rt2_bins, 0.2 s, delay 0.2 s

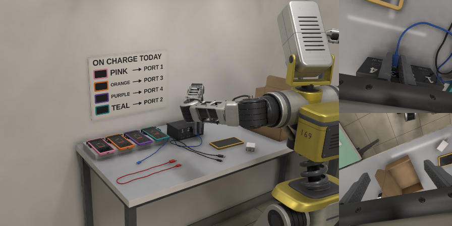R 288 -281 1139, 0 0 -100, 0 100 0, 110. L 559 133 859, -7 -1 -100, -14 99 0, 15. Base. Camera -832 935 1518, 85 -40 -33, -42 -91 2

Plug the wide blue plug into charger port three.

0 128 128 128 128 128 128 0 128 128 128 129 128 129 255 128 128 128
